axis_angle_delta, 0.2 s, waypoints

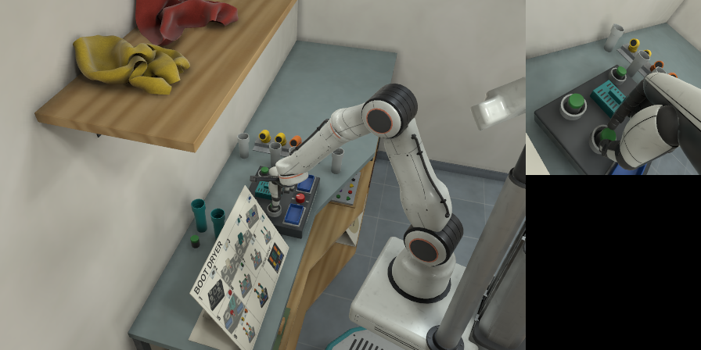R 605 -109 101, 6 10 -99, 57 -82 -5, 9, tips 22 46 177, 22 88 178, 10 64 89, -15 61 80, -31 59 72. Base. Camera -11 868 1283, 42 -61 -67, -84 -55 -2

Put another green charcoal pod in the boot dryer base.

position: 0.0 0.0 -0.1; rotation: -0.19 0.15 -0.97 0.1; gripper: 1.3; thumb: 0.1 -0.3 0.0; index: 0.0 0.3 0.0; middle: 0.0 0.0 0.0; ring: 0.0 0.0 0.0; little: 0.1 0.0 0.0
base: 0.0 0.0 0.0
